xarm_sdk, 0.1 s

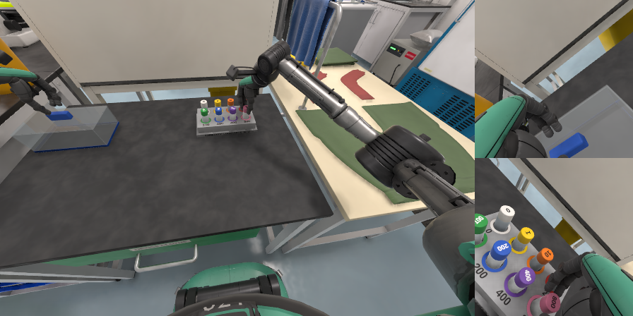R 657 -121 904, -2 -1 -100, 97 25 -2, 27, tips 15 24 124, 24 66 125, 6 67 125, -10 43 56, -22 42 51. L 658 498 950, 1 0 -100, -100 -2 -1, 31, tips 15 -25 124, 23 -70 126, 6 -71 125, -10 -40 66, -22 -39 60. Base. Head -8 42. Camera 154 -11 1248, 61 -10 -78, -14 -99 2
right.set_servo_cartesian([657.2, -121.1, 904.1, -179.0, 0.4, 104.6])
right.set_gripper_position(243)
right.move_thumb(15.3, 24.1, 124.3)
right.move_index(24.3, 65.9, 125.3)
right.move_middle(6.1, 67.4, 124.9)
right.move_ring(-10.1, 42.9, 56.4)
right.move_little(-21.9, 41.5, 51.5)
left.set_servo_cartesian([657.8, 498.5, 950.0, -179.6, 0.1, -88.8])
left.set_gripper_position(273)
left.move_thumb(14.9, -24.5, 124.2)
left.move_index(23.3, -70.1, 125.8)
left.move_middle(6.2, -70.5, 125.4)
left.move_ring(-10.1, -40.3, 66.2)
left.move_little(-21.7, -39.1, 59.7)
base.move(0.0, 0.0, 0.0)
head.move(-7.9, 42.0)

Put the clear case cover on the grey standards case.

right.set_servo_cartesian([656.4, -121.8, 915.6, -179.0, 0.4, 104.6])
right.set_gripper_position(295)
right.move_thumb(15.4, 23.0, 124.3)
right.move_index(24.3, 70.6, 125.3)
right.move_middle(6.1, 70.8, 125.0)
right.move_ring(-10.0, 40.9, 63.4)
right.move_little(-20.9, 39.5, 56.5)
left.set_servo_cartesian([658.1, 498.6, 939.5, -179.6, 0.1, -88.8])
left.set_gripper_position(284)
left.move_thumb(14.6, -23.7, 124.4)
left.move_index(23.4, -70.1, 125.8)
left.move_middle(6.1, -70.8, 125.5)
left.move_ring(-10.1, -40.3, 66.4)
left.move_little(-21.5, -39.1, 59.9)
base.move(-0.1, 0.0, 0.0)
